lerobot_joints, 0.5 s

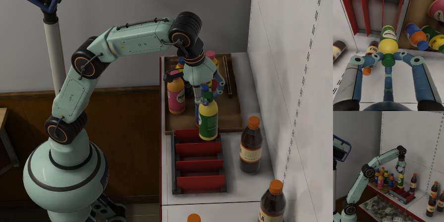R joints 25 15 47 10 100 -88, 482 -175 242, 24 3 -97, 39 91 12, 25, tips 0 -21 145, 18 10 146, -18 10 145. Torso joints 304. Base. Camera 393 -1190 1199, -3 71 -70, 100 -2 -6
{"j1.pos": 25.3, "j2.pos": 15.5, "j3.pos": 46.9, "j4.pos": 9.8, "j5.pos": 100.3, "j6.pos": -88.4, "grip.pos": 18, "thumb_x.pos": 0.0, "thumb_y.pos": -20.9, "thumb_z.pos": 145.5, "index_x.pos": 17.7, "index_y.pos": 10.3, "index_z.pos": 146.0, "middle_x.pos": -17.7, "middle_y.pos": 10.1, "middle_z.pos": 145.2, "t1.pos": 304.3, "forward.pos": 0.0, "left.pos": 0.0, "turn_left.pos": 0.0}

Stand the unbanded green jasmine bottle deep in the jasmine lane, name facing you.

{"j1.pos": 25.5, "j2.pos": 14.9, "j3.pos": 49.4, "j4.pos": 10.8, "j5.pos": 99.8, "j6.pos": -94.5, "grip.pos": 7, "thumb_x.pos": 0.0, "thumb_y.pos": 2.2, "thumb_z.pos": 132.7, "index_x.pos": -12.6, "index_y.pos": -7.3, "index_z.pos": 124.6, "middle_x.pos": 10.5, "middle_y.pos": -5.8, "middle_z.pos": 125.9, "t1.pos": 304.4, "forward.pos": -0.1, "left.pos": 0.0, "turn_left.pos": 0.0}
